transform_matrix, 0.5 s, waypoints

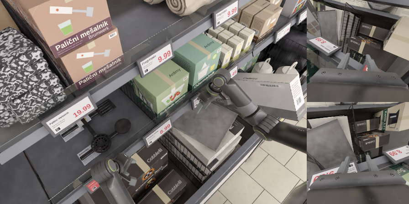R 615 -214 1111, 12 31 -94, 4 95 32, 50. L 611 231 1126, 9 -43 -90, -21 87 -44, 50. Camera 271 322 2039, 47 -34 -81, -65 -76 -6
right matrix: -0.992 0.036 0.119 0.615 0.072 0.947 0.312 -0.214 -0.102 0.318 -0.943 1.111; gripper: 0.050
left matrix: -0.973 -0.211 0.094 0.611 -0.231 0.873 -0.430 0.231 0.009 -0.440 -0.898 1.126; gripper: 0.050

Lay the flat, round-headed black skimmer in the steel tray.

right matrix: -0.971 0.119 0.206 0.601 0.222 0.762 0.608 -0.185 -0.085 0.636 -0.767 1.131
left matrix: -0.784 -0.593 0.183 0.627 -0.533 0.492 -0.688 0.229 0.318 -0.637 -0.702 1.169
